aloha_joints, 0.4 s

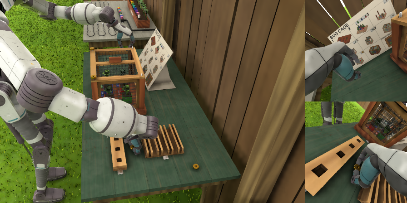R joints 66 57 -91 65 126 -67 -114, 578 -452 0, 1 1 -100, -25 97 1, 10, tips 24 35 133, 27 78 135, 9 54 86. L joints 28 57 -28 110 39 -65 35, 641 374 176, 1 0 -100, -100 0 -1, 34, tips 21 -31 153, 34 -85 155, 9 -85 155. Torso joints 564. Base. Camera 456 -1369 939, 18 80 -58, 98 -20 3
[0.489, 0.991, -0.494, 1.913, 0.673, -1.127, 0.619, 0.29, 0.021, -0.031, 0.153, 0.034, -0.085, 0.155, 0.009, -0.085, 0.155, 1.149, 0.991, -1.585, 1.143, 2.203, -1.170, -1.997, 0.09, 0.024, 0.035, 0.133, 0.027, 0.078, 0.135, 0.009, 0.054, 0.086, 0.564, 0.000, 0.000, 0.000]

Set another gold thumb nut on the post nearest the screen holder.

[0.489, 0.991, -0.494, 1.913, 0.673, -1.126, 0.619, 0.29, 0.022, -0.031, 0.153, 0.034, -0.085, 0.155, 0.009, -0.085, 0.155, 1.160, 1.008, -1.579, 1.174, 2.194, -1.173, -1.972, 0.00, 0.024, 0.037, 0.133, 0.027, 0.074, 0.134, 0.009, 0.054, 0.082, 0.564, 0.000, 0.000, 0.000]
